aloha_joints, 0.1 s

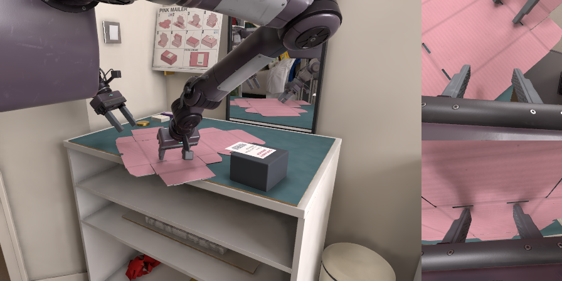R joints 81 28 -121 103 -15 -20 -89, 469 50 25, 34 55 -76, -85 53 0, 64. L joints 86 77 -111 107 -38 21 -133, 452 235 91, 16 -62 -77, -97 -25 0, 64. Torso joints 744. Base. Camera -143 -492 343, 79 52 -32, 55 -83 1
[1.506, 1.335, -1.933, 1.870, -0.670, 0.360, -2.321, 0.58, 1.422, 0.489, -2.111, 1.790, -0.263, -0.355, -1.552, 0.58, 0.744, 0.000, 0.000, 0.000]

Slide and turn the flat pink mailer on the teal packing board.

[1.507, 1.335, -1.932, 1.872, -0.671, 0.358, -2.319, 0.58, 1.437, 0.521, -2.147, 1.825, -0.239, -0.359, -1.563, 0.58, 0.744, 0.000, 0.000, 0.000]
